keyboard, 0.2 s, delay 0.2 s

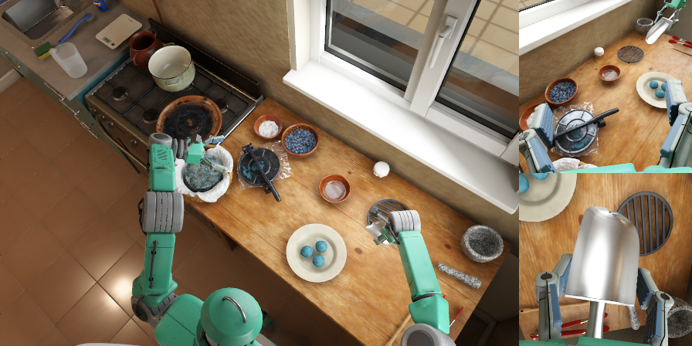R 280 1329 448, -3 98 19, 83 -8 55, 71. L -245 1162 693, 90 43 7, 15 -13 -98, 116. Base. Camera 1556, -10 88 47, 99 11 0

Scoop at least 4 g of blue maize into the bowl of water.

R> a1 r1 w1 e1 l1 x10
